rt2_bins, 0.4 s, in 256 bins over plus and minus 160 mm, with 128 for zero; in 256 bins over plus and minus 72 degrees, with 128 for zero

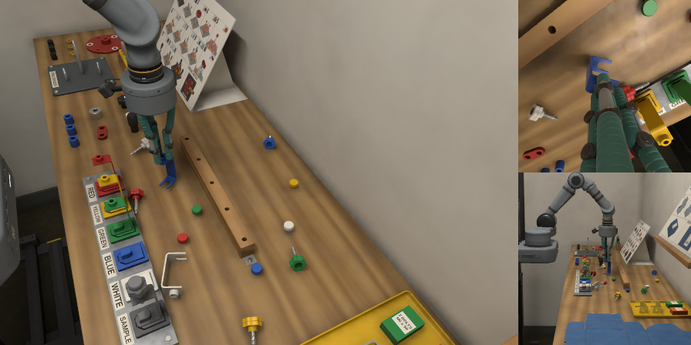R 442 138 104, 0 0 -100, 15 -99 0, 16. Base. Camera 318 -529 672, 36 63 -69, 89 -46 4

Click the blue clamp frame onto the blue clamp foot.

0 112 107 186 129 128 111 255 128 128 128
